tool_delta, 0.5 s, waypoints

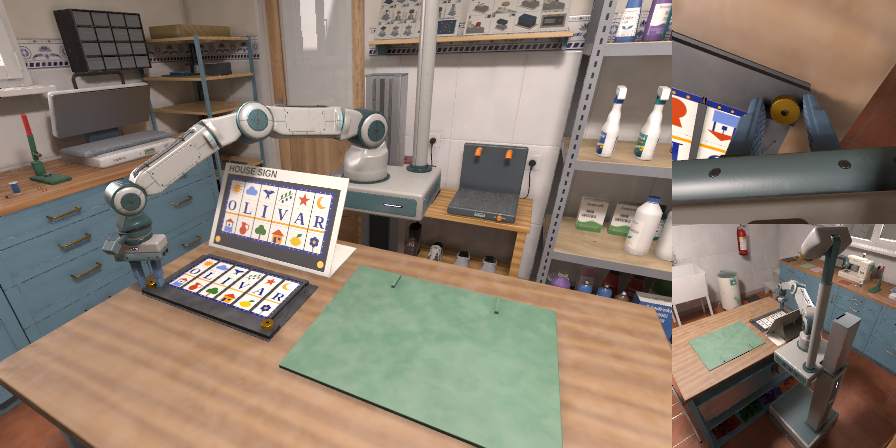R -476 503 755, 1 100 0, -100 1 1, 34. Base. Camera 531, -1 43 90, 100 3 0

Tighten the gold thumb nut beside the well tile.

R500500500500500381500 B500500500
